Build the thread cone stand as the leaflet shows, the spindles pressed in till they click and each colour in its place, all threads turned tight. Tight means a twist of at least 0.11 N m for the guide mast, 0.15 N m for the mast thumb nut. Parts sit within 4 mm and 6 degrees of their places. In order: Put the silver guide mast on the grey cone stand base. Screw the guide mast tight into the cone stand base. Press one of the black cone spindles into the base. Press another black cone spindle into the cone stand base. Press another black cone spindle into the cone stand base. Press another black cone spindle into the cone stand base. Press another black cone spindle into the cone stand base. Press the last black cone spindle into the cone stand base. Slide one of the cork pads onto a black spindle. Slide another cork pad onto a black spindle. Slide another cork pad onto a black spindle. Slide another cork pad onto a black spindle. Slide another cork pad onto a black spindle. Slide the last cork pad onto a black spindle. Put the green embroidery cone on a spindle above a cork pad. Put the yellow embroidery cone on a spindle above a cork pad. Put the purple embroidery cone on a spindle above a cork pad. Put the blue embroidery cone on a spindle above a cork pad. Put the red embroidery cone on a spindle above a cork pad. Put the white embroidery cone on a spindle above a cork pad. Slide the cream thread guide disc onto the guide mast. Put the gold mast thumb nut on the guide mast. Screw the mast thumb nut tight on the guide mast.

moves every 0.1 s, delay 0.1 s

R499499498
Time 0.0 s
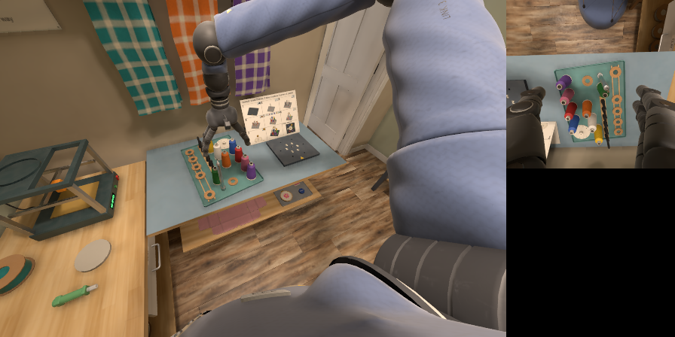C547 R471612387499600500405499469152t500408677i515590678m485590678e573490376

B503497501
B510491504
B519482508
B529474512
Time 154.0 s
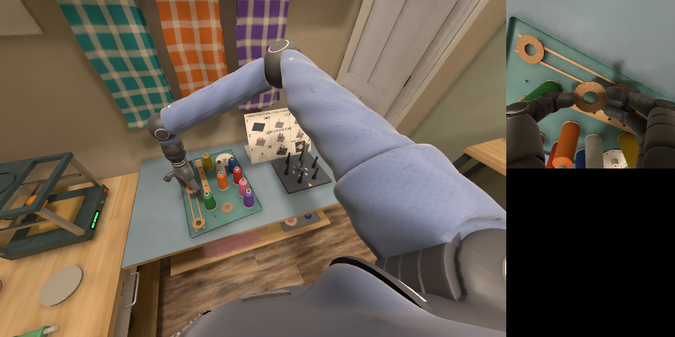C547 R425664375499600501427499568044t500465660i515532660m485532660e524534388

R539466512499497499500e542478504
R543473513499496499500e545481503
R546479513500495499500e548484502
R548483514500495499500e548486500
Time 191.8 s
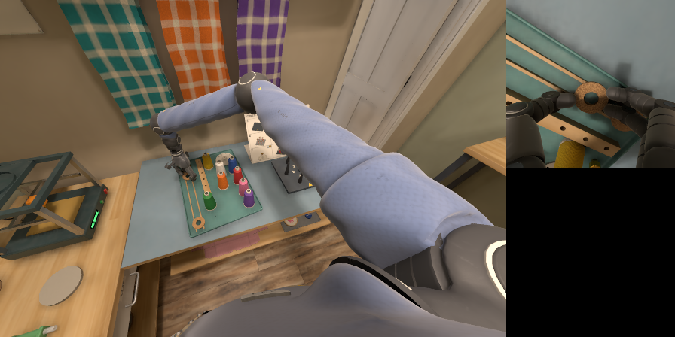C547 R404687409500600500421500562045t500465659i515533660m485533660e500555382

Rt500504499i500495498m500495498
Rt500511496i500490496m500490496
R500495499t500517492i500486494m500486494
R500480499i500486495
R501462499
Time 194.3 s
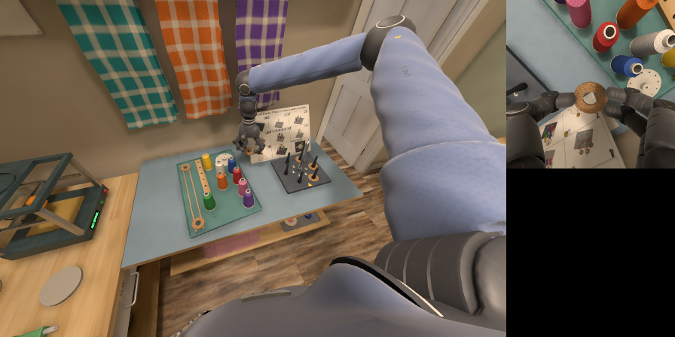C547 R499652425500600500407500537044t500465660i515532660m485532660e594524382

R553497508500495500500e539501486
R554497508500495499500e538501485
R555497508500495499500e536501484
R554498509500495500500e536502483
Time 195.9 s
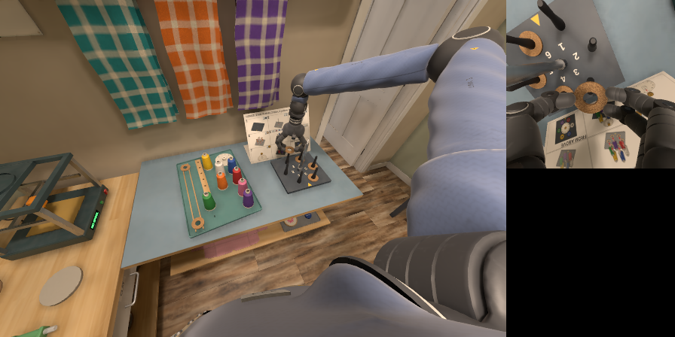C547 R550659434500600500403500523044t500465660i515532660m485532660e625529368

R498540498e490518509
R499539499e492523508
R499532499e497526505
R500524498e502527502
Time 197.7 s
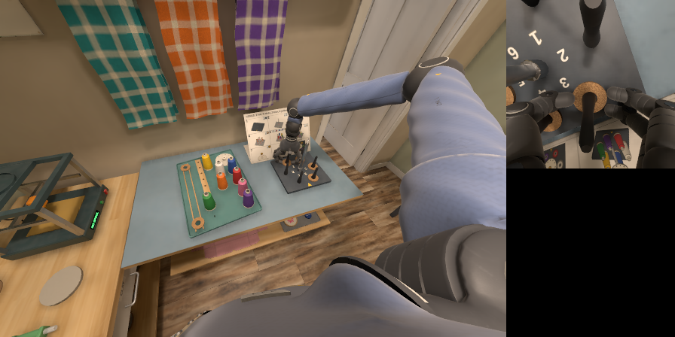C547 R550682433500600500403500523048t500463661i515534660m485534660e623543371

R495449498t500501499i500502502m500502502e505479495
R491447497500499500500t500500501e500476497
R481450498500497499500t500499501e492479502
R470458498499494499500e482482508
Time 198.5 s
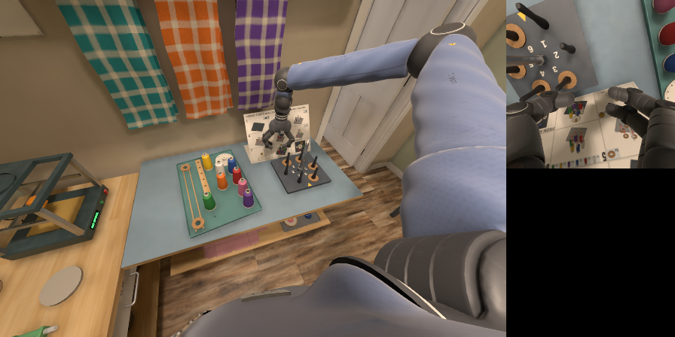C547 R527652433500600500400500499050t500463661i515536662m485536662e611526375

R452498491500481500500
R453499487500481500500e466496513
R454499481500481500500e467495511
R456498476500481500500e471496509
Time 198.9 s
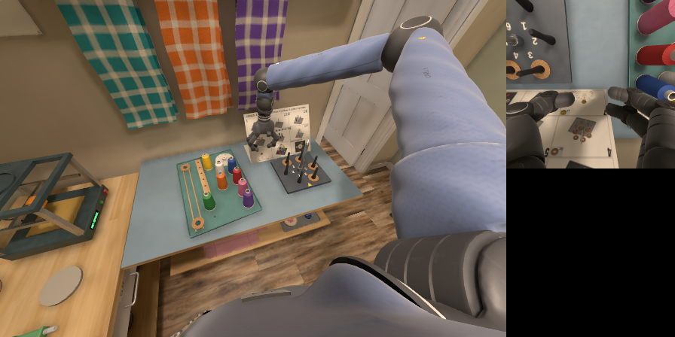C547 R507652428500600500405500470050t500463661i515536662m485536662e595524381

R460499471500482500500e474499508
R462499468500482501500e475499507
R465500464500481501500e478497505
R467500462500481500500
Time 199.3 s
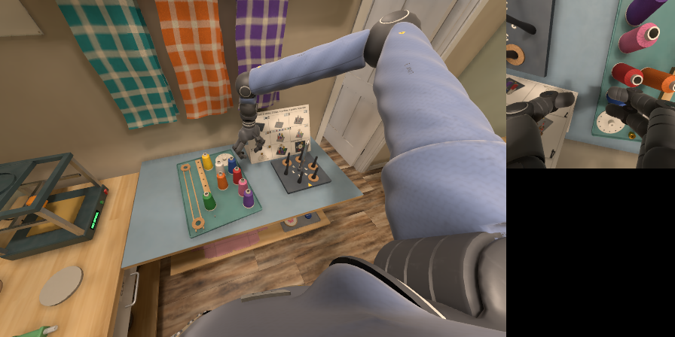C547 R490652415500600500417500445050t500463661i515536662m485536662e585522384

R469499461500481500500
R470499460499481500500
R472499459499482500500
R472500459499482500500e476496503
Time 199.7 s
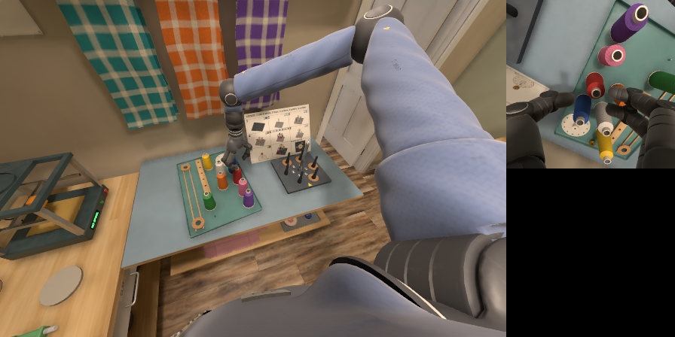C547 R476652396500600500438500421050t500463661i515536662m485536662e575520386

R471500458500481500500
R471499458500481500500
R471499459499481500500
R471499459499481500500e468499502
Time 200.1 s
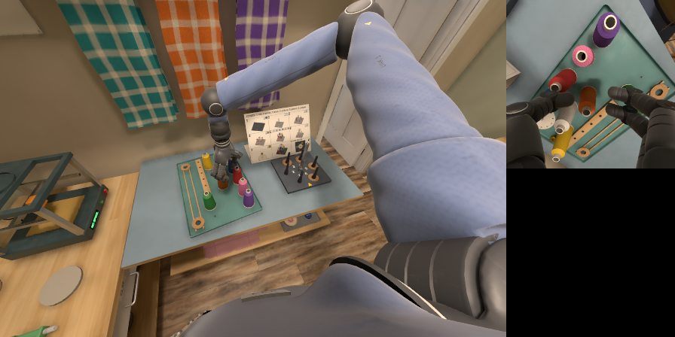C547 R465652380500600500460500408050t500463661i515536662m485536662e561518387

R471500459499482500500e466497501
R471500459500482500500
R472500459500481500500
R471501459499481500500
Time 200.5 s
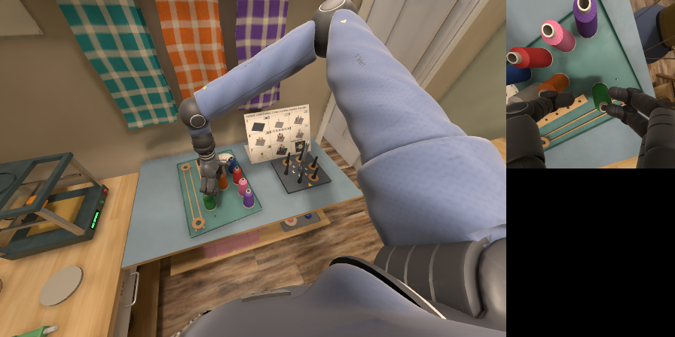C547 R453653363501600501488501401050t500463661i515536662m485536662e545517387

R471504460499482500500e461502497
R472508460500482501500
R473515462500484501500
R475523465499487500500
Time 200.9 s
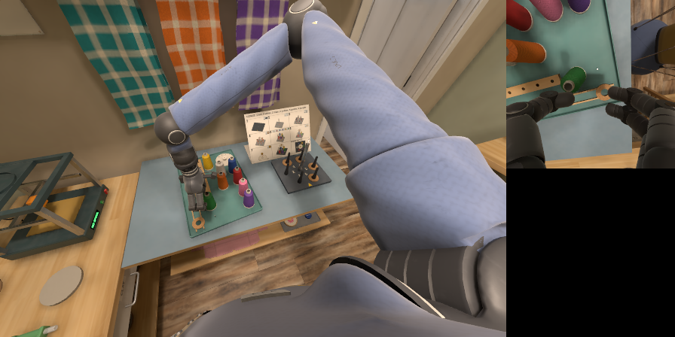C547 R441657346500600500514500401050t500463661i515536662m485536662e526519386

R480534472500493500500e465526498
R487543480e473534500
R493540489e485533502
R498531496
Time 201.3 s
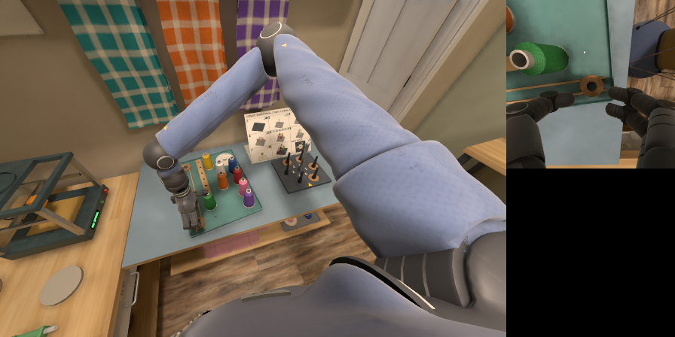C547 R435674337501600500520500402050t500463661i515536662m485536662e514532385

R500516499
hold
hold
hold
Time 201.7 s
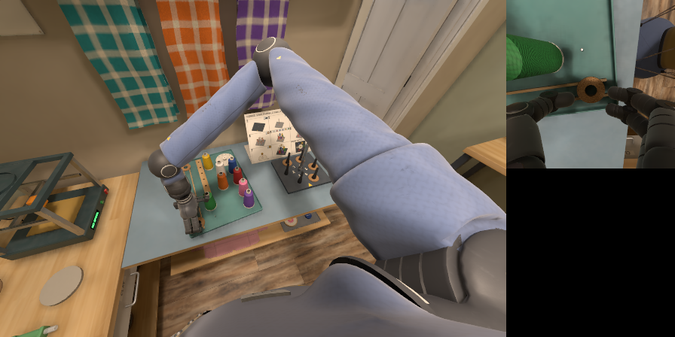C547 R435678337500600500520500402050t500463661i515536662m485536662e513535385

hold
hold
R500510499
R500519499
R499519499
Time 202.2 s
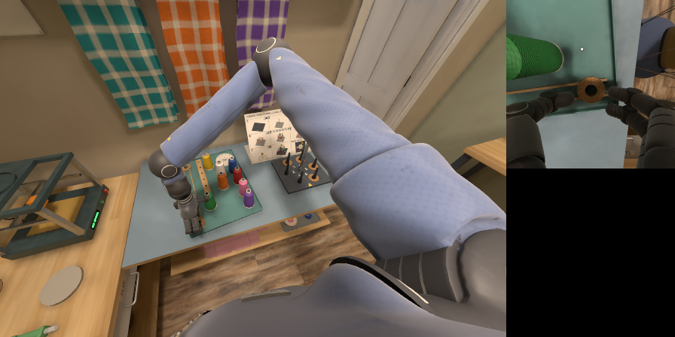C547 R435681337500600500520500402050t500463661i515536662m485536662e512539386

R499513499
R500506499500499500500
R500501499
hold
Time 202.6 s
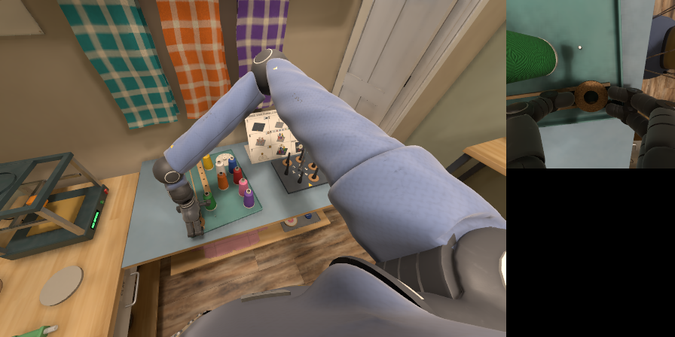C547 R435686337500600500521500402050t500463661i515536662m485536662e512542386

Rt500505498i500496498m500496498
Ri500495498m500495498
hold
Rt500498499i500501499m500499499
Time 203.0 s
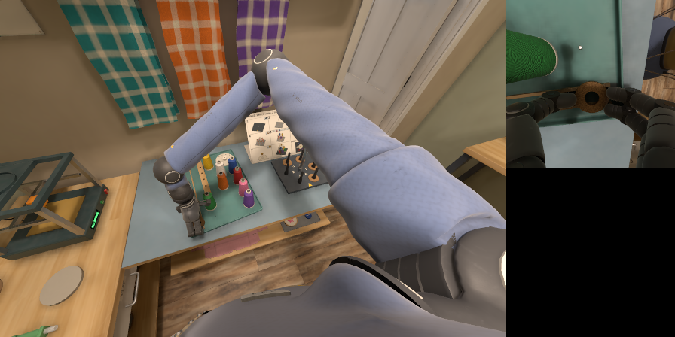C547 R435686337500600500521500402044t500466660i515533661m485533661e512542386

Rt500504497i500496498m500494498
Rt500511495i500491496m500489496
R499496499t500517493i500487495m500485494
R499482499e502486499
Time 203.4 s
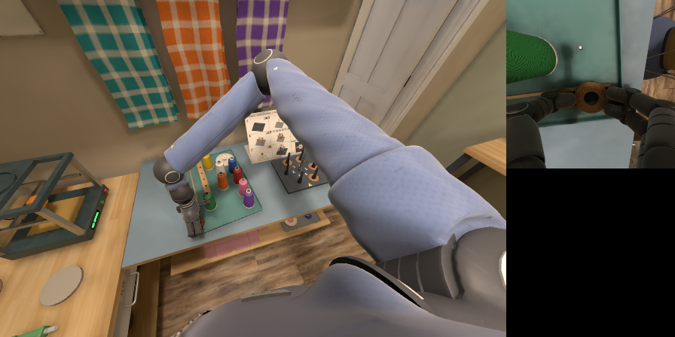C547 R435686337500600500521500402045t500465659i515533660m485533660e512542386

R500465499e508473500
R503453500e514466500
R507450502e519464500
R517454506e529465501
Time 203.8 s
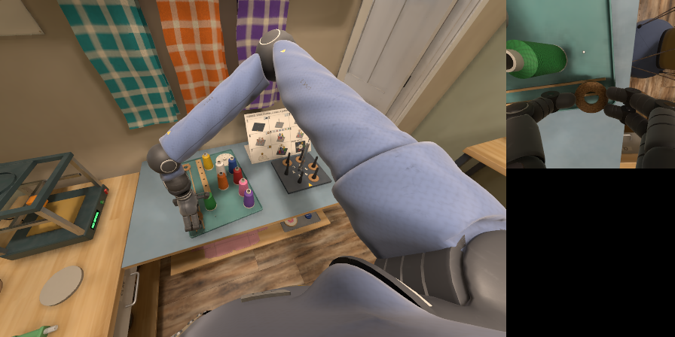C547 R436668338499600500521500402045t500465659i515533660m485533660e517527385

R528460512
R537470517
R543481519
R546490521499499499500e555490504
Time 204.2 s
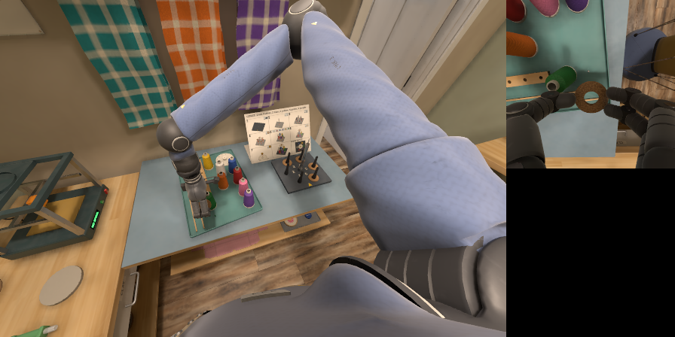C547 R452654345499600500521500402045t500465659i515533660m485533660e537516387

R547495521e555493502
R547497520500499499500e555497500
R547499520e555499498
R547499521500499499500e556500496
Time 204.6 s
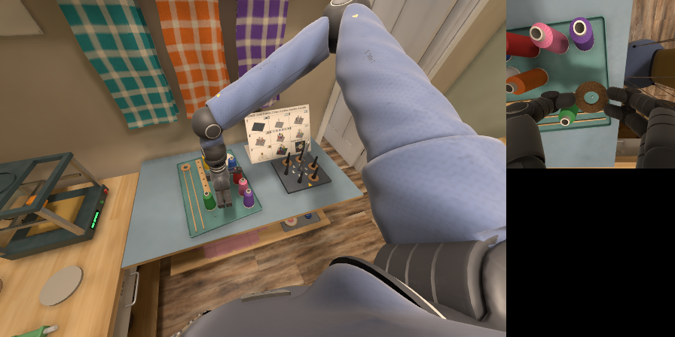C547 R475654356500600500523500403045t500465659i515533660m485533660e561514386

R547499522e558502494
R547500521500499500500e557502491
R547500521
R547499521501499499500
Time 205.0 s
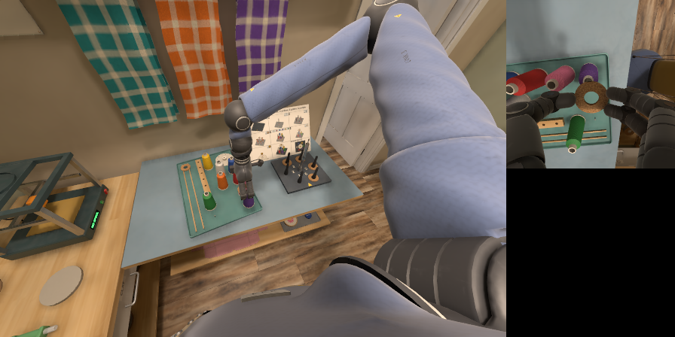C547 R493654365499600499524499403045t500465659i515533660m485533660e586515382

R547499521501499499500e553503484
R547499521500499499500e553503482
R547499521e552505480
R547499520500499499500e548506479
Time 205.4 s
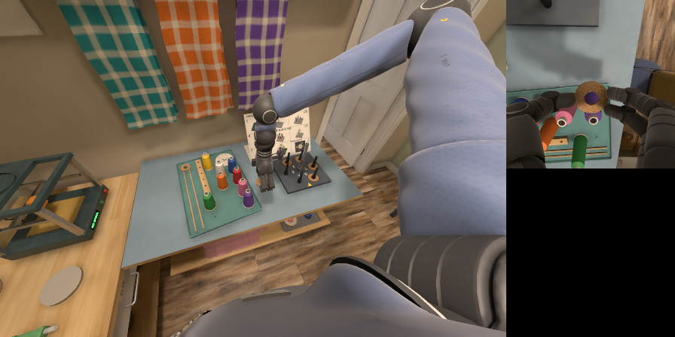C547 R517654376500600499526499403045t500465659i515533660m485533660e609516374

R547499521e549510477
R546499521501499500500e553522475
R546499521e550524474
R547499521500499499500e541516475
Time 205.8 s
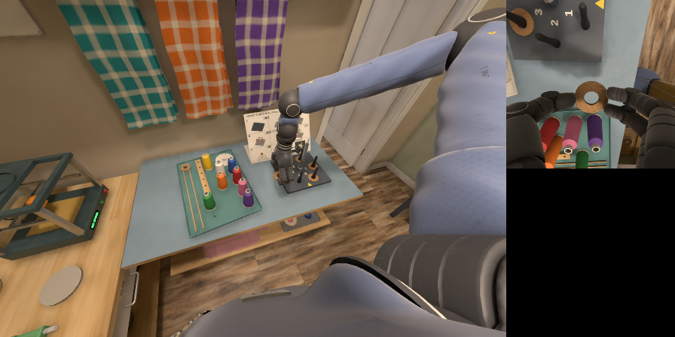C547 R537654385499600499527500404045t500465659i515533660m485533660e631523363

R547500521e536510475
R546500520501499499500e534508474
R544501520
R535506515
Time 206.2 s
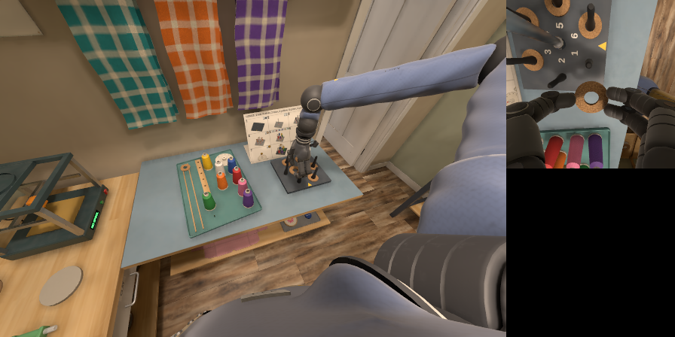C547 R555655394499600500529500404045t500465659i515533660m485533660e645526352

R524511510e513516491
R511508505e507512496
hold
R499498499
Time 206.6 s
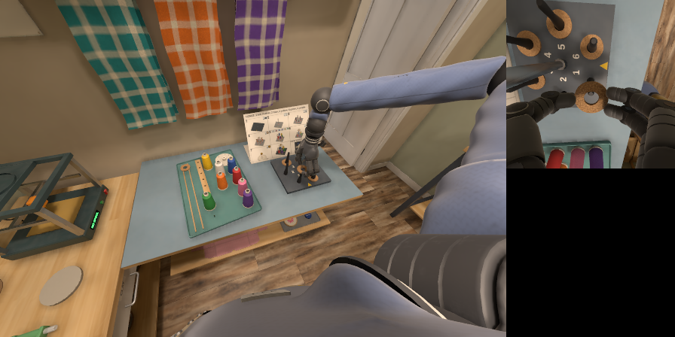C547 R562659397500600500529500404045t500465659i515533660m485533660e649531349

hold
hold
hold
R499498499
R498498499
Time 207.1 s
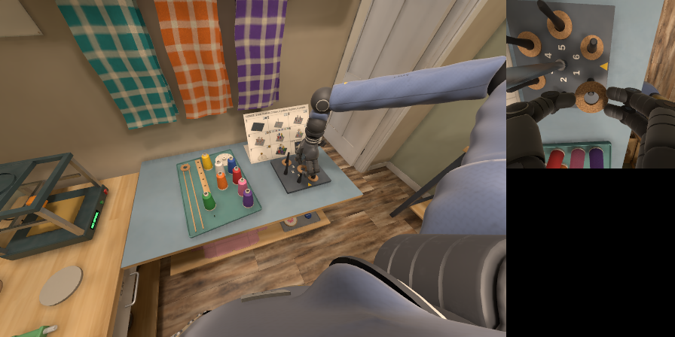C547 R562658397500600500529500404045t500465659i515533660m485533660e649530349

hold
R499498498
hold
hold
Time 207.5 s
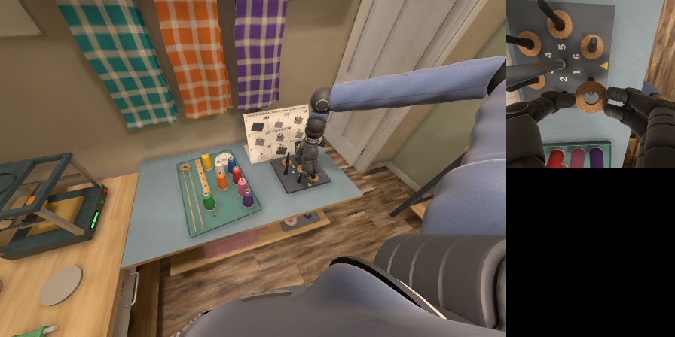C547 R562658397500600500529500404045t500465659i515533660m485533660e649530349

R499514500
R498531500
R499540500500499500500
R499540499
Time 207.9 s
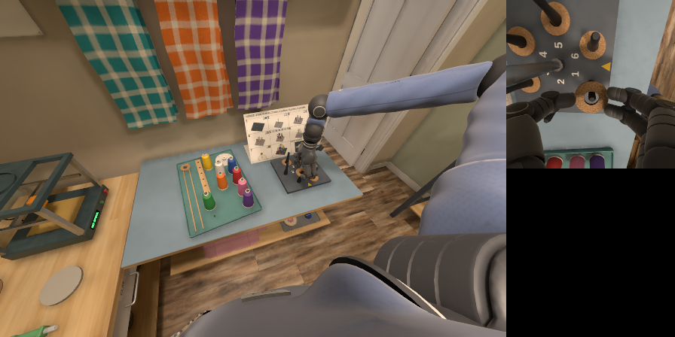C547 R561670397500600500529499404045t500465659i515533660m485533660e646535353

R500532498
R500523498e500521502
R499517498e505526498
R500513498t500513495i500490496m500489496e505524497
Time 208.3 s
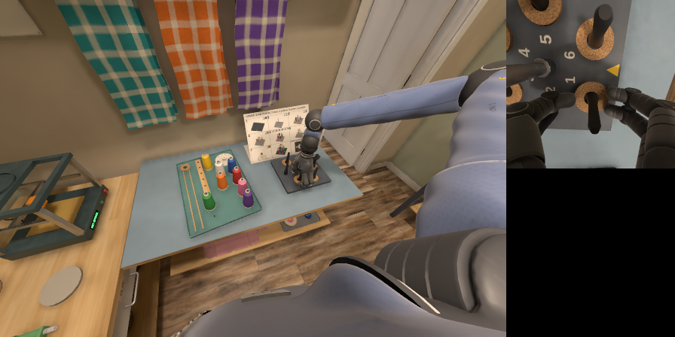C547 R561683397500600500529499404045t500465659i515533660m485533660e645544354

R499507499t500504499i500496499m500496499e503514498
Rt500499501i500501500m500501500
Rt500499502i500502501m500502500
hold
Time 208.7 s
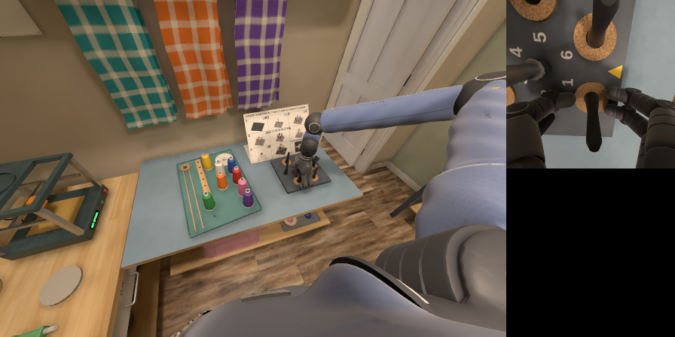C547 R561684397500600500529500404046t500465660i515534660m485533660e646547354

hold
hold
hold
R500480498t500499500
R499461499
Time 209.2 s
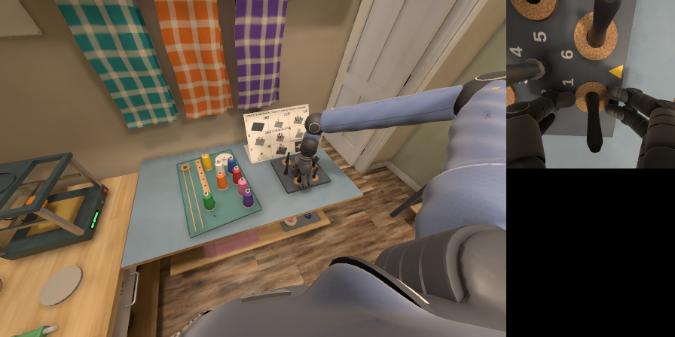C547 R561681397500600500529500404047t500465661i515535661m485535660e647546353

R495450499t500499500i500501502m500501502e505482494
R489447500t500499500e499480499
R477452503499501499500t500499500e490480508
R465460505499502499500e478481518
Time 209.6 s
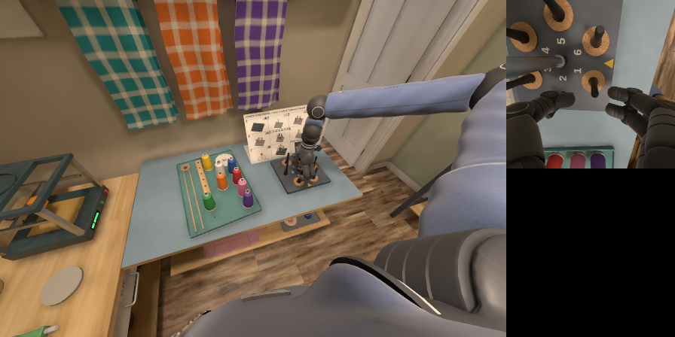C547 R556661398500600501529501404050t500464661i515536662m485536662e647538353

R454470507499503499500t500499500
R448481508499503500500
R446490508500504500500
R446495508500505500500e455494530
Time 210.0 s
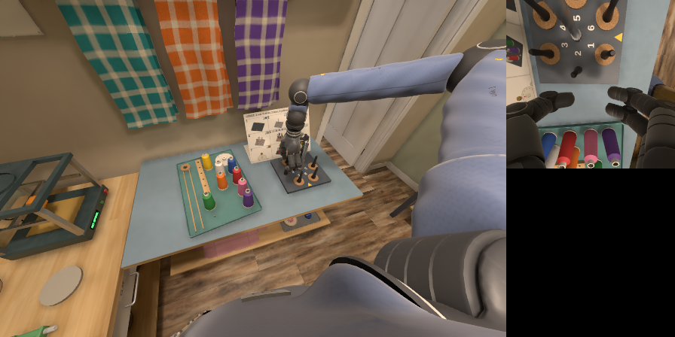C547 R536652402500600500524500403050t500463661i515536662m485536662e631532365

R446498507500504500500e452496529
R445498508500504500500e451498527
R445499508500504500500e452498524
R445499508501504501500e450487520
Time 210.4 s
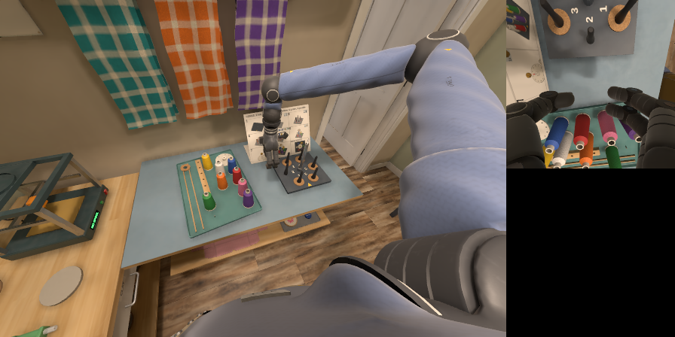C547 R509652406501600499516499401050t500463661i515536662m485536662e609530377

R445499508501505501500e448486518
R446498508501505500500e451494516
R447498508501504500500e450503515
R446499508501504501500e451506513
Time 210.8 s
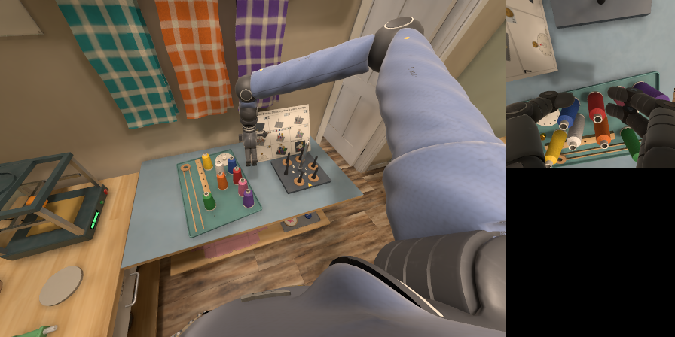C547 R489652410501600500510499401050t500463661i515536662m485536662e585526385

R446499508500504501500e451505511
R446499508500504501500
R446499508501504501500
R446499507501504500500
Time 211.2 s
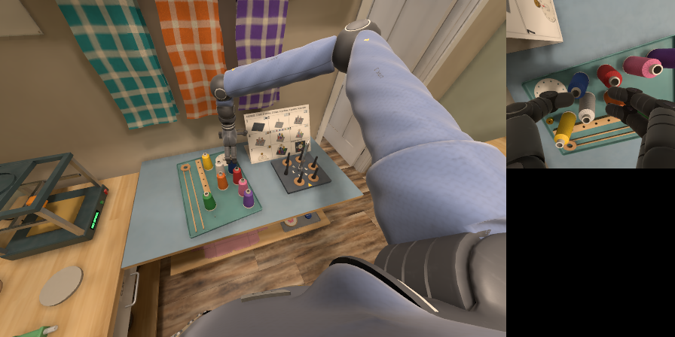C547 R465653414500600499504499400050t500463661i515536662m485536662e563528389

R446499507501505500500
R446499508501505500500e447505500
R446499508501504501500
R446498508502504501500
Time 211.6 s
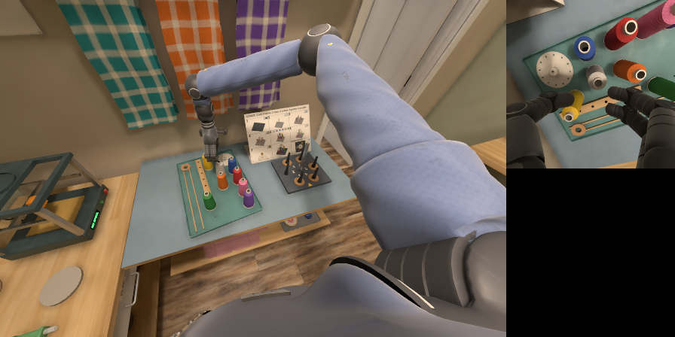C547 R442653419500600499497499400050t500463661i515536662m485536662e540530389

R446499507501504500500
R445500508501504500500
R445503508501504501500
R447507508501504501500
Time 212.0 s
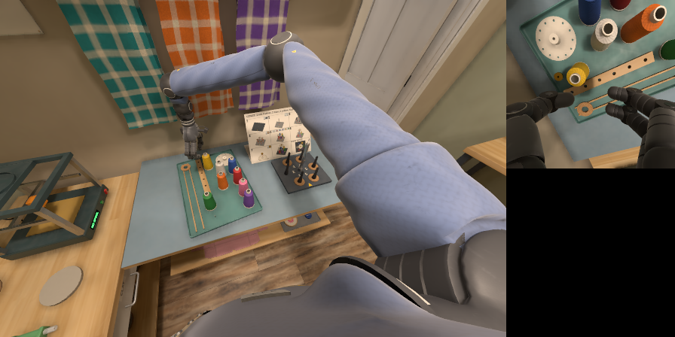C547 R419654423500600499491499400050t500463661i515536662m485536662e515534386

R450514507502504500500e440521482
R454523506502504500500e441524479
R464535505
R476542504
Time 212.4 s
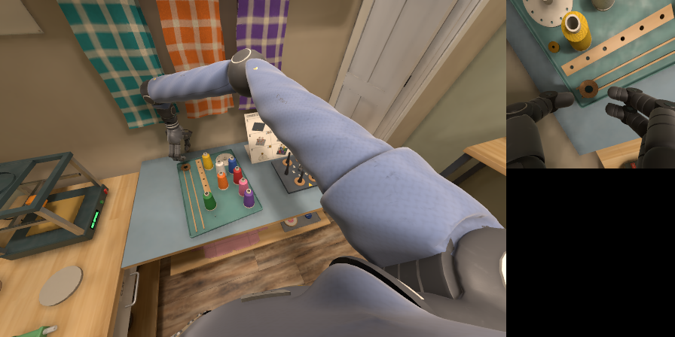C547 R399663426501600499486499401050t500463661i515536662m485536662e491544377

R489541502
R497532500
R502518499
hold
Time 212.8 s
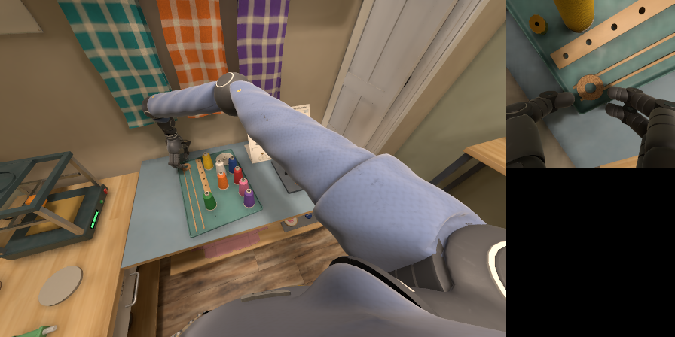C547 R396678427501600499486499401050t500463661i515536662m485536662e485554374

hold
hold
R500499499
hold
R500505499
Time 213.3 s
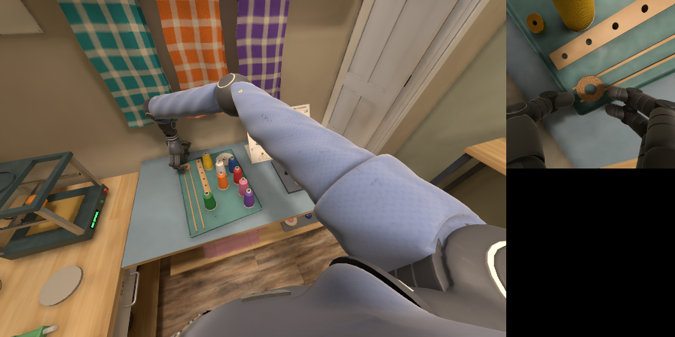C547 R396678427500600500486500401050t500463661i515536662m485536662e486554375

R501515499
R501520499
R500518499
R499510499
